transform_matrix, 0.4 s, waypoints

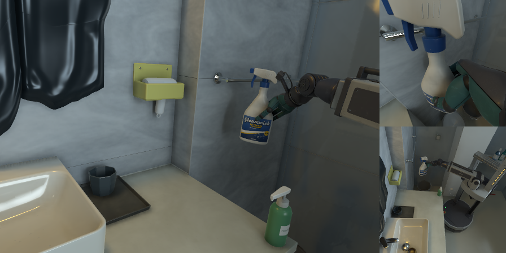R 363 -587 1089, 65 -18 -74, -26 -97 1, 50, tips 15 16 122, 21 80 123, 4 81 123, -12 80 119, -28 78 107. Camera 568 325 1279, 5 -96 -27, -99 -8 8
matrix: 0.718 -0.261 0.645 0.363 -0.189 -0.965 -0.180 -0.587 0.670 0.007 -0.742 1.089; gripper: 0.050; thumb: 0.015 0.016 0.122; index: 0.021 0.080 0.123; middle: 0.004 0.081 0.123; ring: -0.012 0.080 0.119; little: -0.028 0.078 0.107

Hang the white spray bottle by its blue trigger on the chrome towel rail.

matrix: 0.618 -0.540 0.571 0.302 -0.396 -0.841 -0.368 -0.637 0.679 0.001 -0.734 1.110; gripper: 0.035; thumb: 0.020 0.056 0.107; index: 0.020 0.057 0.120; middle: 0.004 0.069 0.120; ring: -0.012 0.074 0.119; little: -0.028 0.079 0.107
